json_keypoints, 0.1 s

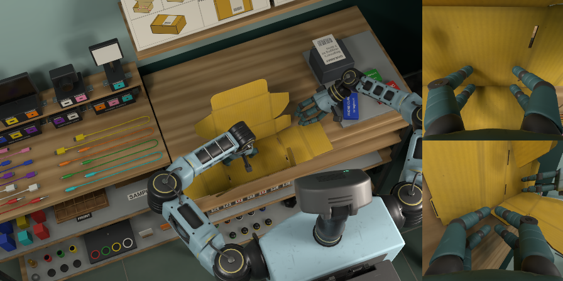R 547 -173 859, 2 77 -64, -3 64 77, 5, tips 18 -11 131, 19 11 131, -19 11 131, -19 -11 131. L 503 74 842, 22 0 -98, -1 100 0, 64, tips 19 40 131, 19 -40 131, -19 -40 131, -19 40 131. Base. Camera -290 302 2504, 46 -9 -88, -32 -94 -8
{"right": {"points": [544.7, -265.1, 935.6, 547.5, -180.8, 849.3, 546.7, -164.6, 868.9], "thumb": [18.2, -10.6, 130.7], "index": [18.6, 11.1, 130.9], "middle": [-18.6, 10.6, 131.4], "ring": [-18.6, -11.0, 130.7]}, "left": {"points": [476.6, 73.6, 958.9, 502.3, 116.2, 841.9, 503.3, 32.1, 841.7], "thumb": [18.6, 40.1, 131.3], "index": [18.6, -40.1, 131.1], "middle": [-18.6, -39.7, 131.0], "ring": [-18.6, 39.9, 130.9]}, "base": [0.0, 0.0, 0.000]}

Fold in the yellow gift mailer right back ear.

{"right": {"points": [592.4, -251.8, 929.2, 598.6, -168.0, 842.5, 597.6, -151.6, 862.1], "thumb": [18.4, -10.8, 131.2], "middle": [-18.6, 10.4, 131.4], "ring": [-18.6, -10.7, 131.0]}, "left": {"points": [477.2, 75.1, 950.5, 503.8, 110.0, 833.7, 504.7, 40.9, 833.6], "thumb": [18.6, 36.9, 131.4], "index": [18.6, -36.8, 131.7], "middle": [-18.6, -39.8, 131.3], "ring": [-18.6, 40.0, 131.2]}, "base": [-0.1, 0.0, 0.000]}
